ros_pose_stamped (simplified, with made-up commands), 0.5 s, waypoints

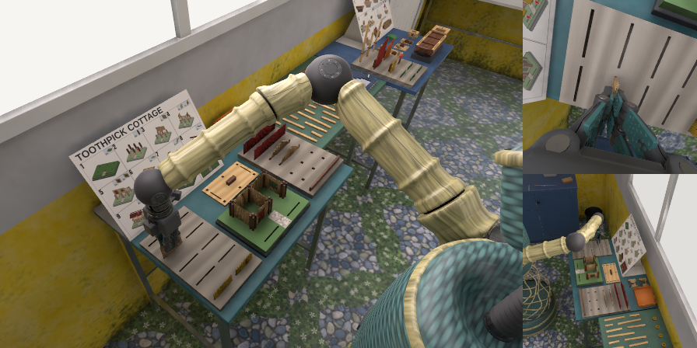R 715 146 64, 0 0 -100, -100 -9 0, 3. Camera 193 370 890, 45 -52 -72, -74 -68 3
pose: {position: {x: 0.7149, y: 0.1463, z: 0.0640}, orientation: {x: -0.739, y: 0.674, z: 0.000, w: 0.001}}
gripper: {position: 0.0033}

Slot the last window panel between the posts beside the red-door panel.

pose: {position: {x: 0.6992, y: 0.0978, z: 0.1254}, orientation: {x: -0.739, y: 0.674, z: 0.000, w: 0.002}}
gripper: {position: 0.0000}
